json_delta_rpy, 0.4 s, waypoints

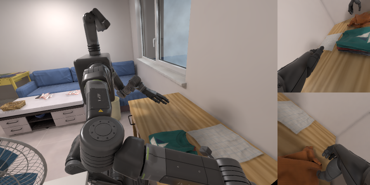R 419 -625 858, 0 0 -100, 100 0 0, 52, tips 15 13 124, 21 80 125, 4 81 125, -12 81 122, -28 83 109. L 328 -20 915, 15 -9 -98, -83 53 -18, 28, tips 56 -104 74, 26 -140 101, 4 -153 102, -17 -145 97, -40 -123 85. Base. Camera 97 -788 1362, 15 91 -39, 98 -20 -7

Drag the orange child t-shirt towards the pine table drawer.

{"right": {"position": {"x": 2.1, "y": -0.5, "z": -33.1}, "rotation": {"roll": 0.1, "pitch": 0.0, "yaw": 0.5}, "thumb": {"thumb_x": 0.1, "thumb_y": -0.4, "thumb_z": 0.0}, "index": {"index_x": 0.7, "index_y": -0.1, "index_z": 0.0}, "middle": {"middle_x": 0.2, "middle_y": 0.2, "middle_z": 0.0}, "ring": {"ring_x": 0.0, "ring_y": -0.2, "ring_z": 0.0}, "little": {"little_x": -0.1, "little_y": 0.4, "little_z": -0.1}}, "left": {"position": {"x": -0.3, "y": 0.1, "z": 0.0}, "thumb": {"thumb_x": 0.0, "thumb_y": -0.1, "thumb_z": -0.1}, "index": {"index_x": 0.5, "index_y": -2.1, "index_z": -3.3}, "middle": {"middle_x": -0.1, "middle_y": 0.0, "middle_z": 0.0}, "ring": {"ring_x": 0.1, "ring_y": 0.5, "ring_z": -0.3}, "little": {"little_x": -0.3, "little_y": -1.3, "little_z": -1.0}}}
